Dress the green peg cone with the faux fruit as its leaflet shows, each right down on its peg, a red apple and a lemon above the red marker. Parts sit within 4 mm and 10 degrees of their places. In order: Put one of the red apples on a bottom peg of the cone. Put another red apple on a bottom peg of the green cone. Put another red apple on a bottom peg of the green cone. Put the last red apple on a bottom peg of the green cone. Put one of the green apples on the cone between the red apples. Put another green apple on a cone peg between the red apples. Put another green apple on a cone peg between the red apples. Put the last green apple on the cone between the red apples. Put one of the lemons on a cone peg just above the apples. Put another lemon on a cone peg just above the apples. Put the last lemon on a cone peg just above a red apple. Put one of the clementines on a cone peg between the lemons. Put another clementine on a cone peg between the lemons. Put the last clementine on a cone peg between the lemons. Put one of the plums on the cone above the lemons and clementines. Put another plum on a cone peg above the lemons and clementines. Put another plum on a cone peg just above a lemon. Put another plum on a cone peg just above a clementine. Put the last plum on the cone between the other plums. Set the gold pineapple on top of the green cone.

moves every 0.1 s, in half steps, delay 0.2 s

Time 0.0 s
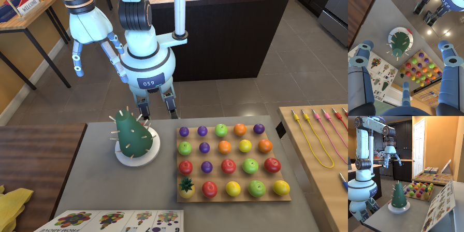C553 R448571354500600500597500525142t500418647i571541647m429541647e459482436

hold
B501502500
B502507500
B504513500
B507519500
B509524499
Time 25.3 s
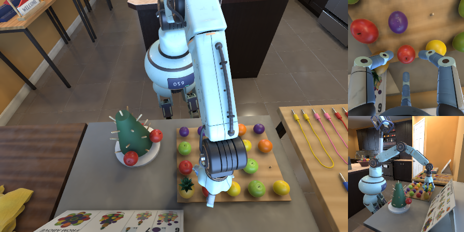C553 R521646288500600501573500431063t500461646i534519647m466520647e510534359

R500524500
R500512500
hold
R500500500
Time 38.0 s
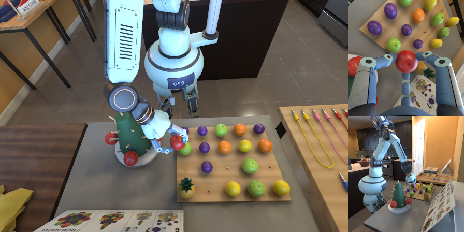C553 R492623325553585490520476405046t500470646i527516646m473515646e481504383

R459448586478512487500
R454460589478514487500m518491493
R448476588478516490500
R444488586477520493500
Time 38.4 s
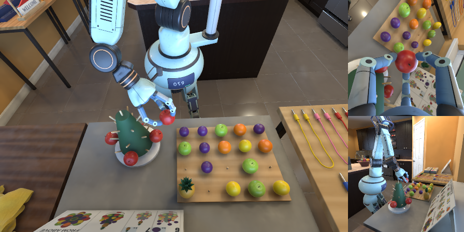C553 R483611343558576471508459409046t500470646i527516646m473515646e479493400

R440506581480522494500
R434526573481524495500
R433546562481524495500
R431560552484524496500
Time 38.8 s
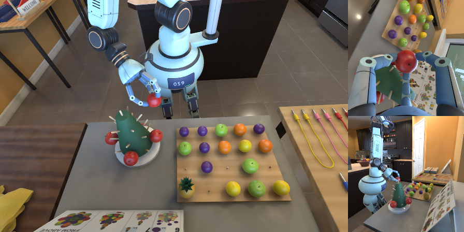C553 R469611360554566448491443418046t500470646i527516646m473515646e469492408

R430572543485526495500
R435574532484526496500
R446574519485524498500
R459566506487520498500
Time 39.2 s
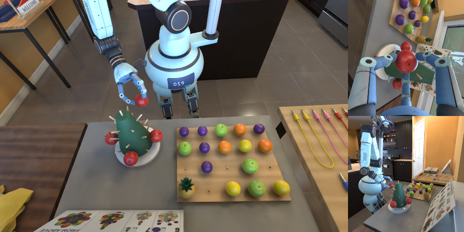C553 R454625369545556430474433430046t500470646i527516646m473515646e442505408

R476552491493514500500
R490538483497508499500
R497520488
hold
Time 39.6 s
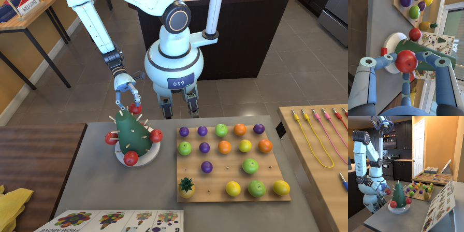C553 R447637368538550422466429438046t500470646i527516646m473516646e428520406

R500500500
hold
hold
R501504497
R501508497
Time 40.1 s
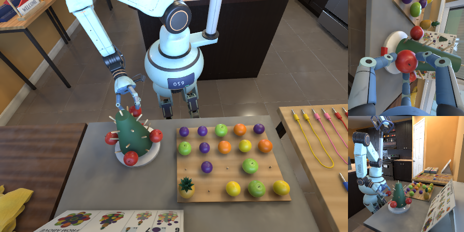C553 R447638368537550422465429438046t500470646i527516646m473516646e428521406

R501510497
R500510496
R500510493
R500508493
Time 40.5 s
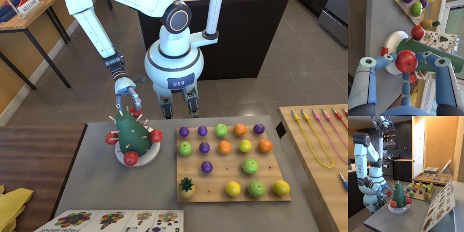C553 R447640367537550422465429438046t500470646i527516646m473516646e427523404

R500508493
R499508491t500514495i483489493m519491493
R501508490
R502508492
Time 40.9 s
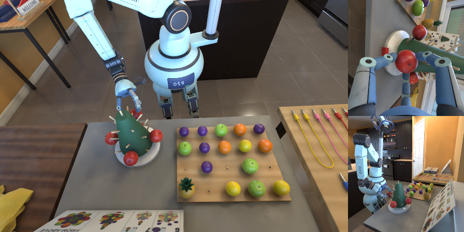C553 R447641366537550422466429438046t500470646i527516646m473515646e427524403

R502508492
R501508490
R499506491
R499508491
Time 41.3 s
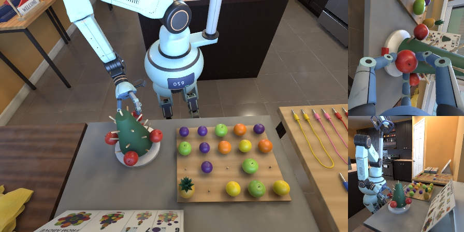C553 R447643364537550422465429438046t500470646i528515646m474515646e427526401

R502508492
R501506495
R501502497
hold
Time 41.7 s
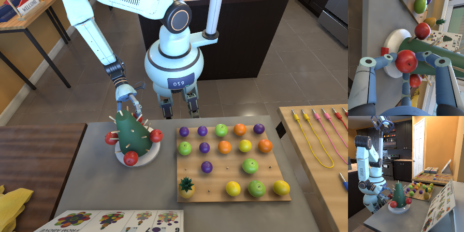C553 R447645362537550422466429438046t500470646i528515646m474516646e427528399

hold
R500500500
Ri482490493m517490493
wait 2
Rt500511497i486492495m513493495
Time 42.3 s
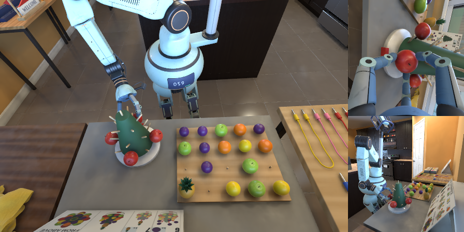C553 R447645362537550422466429438046t500470646i528515646m474516646e427528399

Rt500504499i495497499m505497499
Rt500499500i501500500m499501500
Rt500497500i503501500m497502500
Rt500495500i504502500m496502500
Rt500492500i506504500m493504500
Rt500494500i504503500
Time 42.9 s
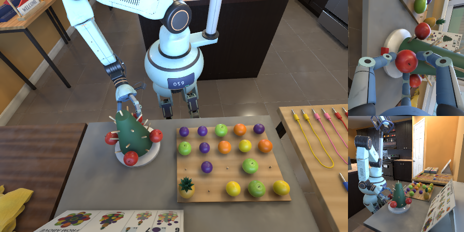C553 R447645362537550422465429438051t500467646i530517646m471517646e427528400

hold
R499498503
R492488517
R486478530
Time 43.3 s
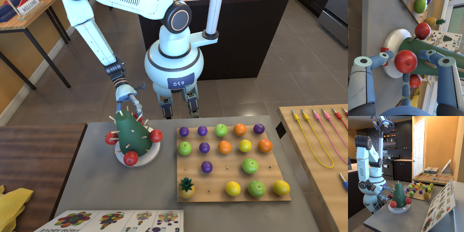C553 R447645362537550422465429438064t500460646i534520646m465520646e427528400

R490466534503496501500
R503454528507490503500
R522438517513482506500
R539426507519476507500
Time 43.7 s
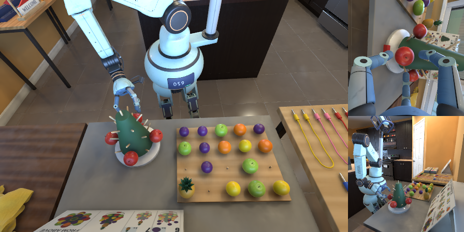C553 R446638369539552424468430436064t500460646i535520646m465520646e429519407

R553426495520472509500
R562432486519470512500
R569436474520468514500
R574442464517468513500
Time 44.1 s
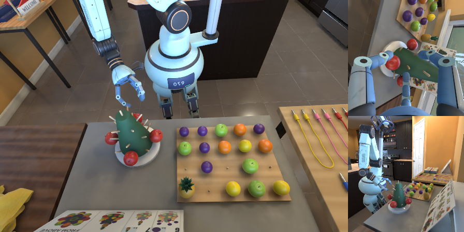C553 R457622369548565441487439422064t500460646i535520646m465520646e454498408

R578448452516468511500
R581458441513468511500
R585468432513468511500
R584478430512470512500
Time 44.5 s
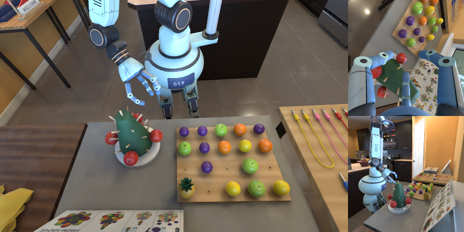C553 R475611360552577463513450414064t500460646i535520646m465520646e479489410

R583488426509472511500
R584496423507476512500
R582504424506480510500
R584508423504482510500
